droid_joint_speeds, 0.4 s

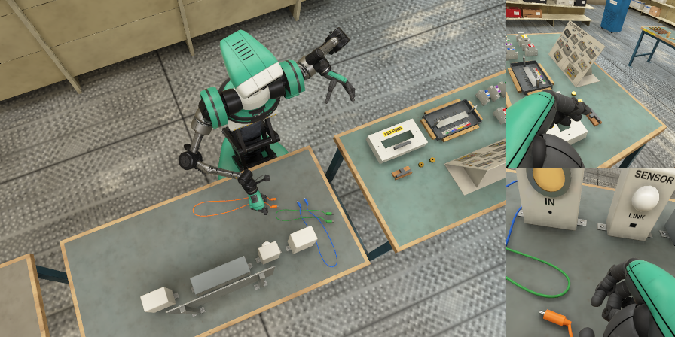R joints 32 40 -34 118 28 -74 71, 520 -123 41, 10 41 -91, 96 -29 -3, 14, tips 17 25 107, 17 66 108, 6 43 74, -10 40 66, -21 39 60. L joints 73 110 2 143 98 -101 126, 296 319 443, 72 -21 -67, -29 -96 -1, 96, tips 15 12 123, 21 -106 124, 4 -106 125, -13 -107 122, -28 -104 102. Torso joints 259. Base. Camera 1006 -383 1948, -34 13 -93, 38 92 -1

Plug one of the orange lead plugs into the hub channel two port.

[0.11, -0.24, -0.15, -0.28, -0.01, -0.01, -0.02, 0.92, 0.004, 0.019, -0.005, 0.002, -0.013, -0.005, 0.001, 0.002, -0.001, 0.000, 0.002, -0.002, 0.002, 0.001, -0.002, 0.00, 0.00, 0.01, 0.00, 0.01, 0.00, 0.00, 0.00, 0.000, 0.000, 0.000, 0.000, 0.000, 0.000, 0.000, 0.000, 0.000, 0.000, 0.000, 0.000, 0.000, 0.000, 0.000, 0.000, 0.000, 0.000, 0.000]
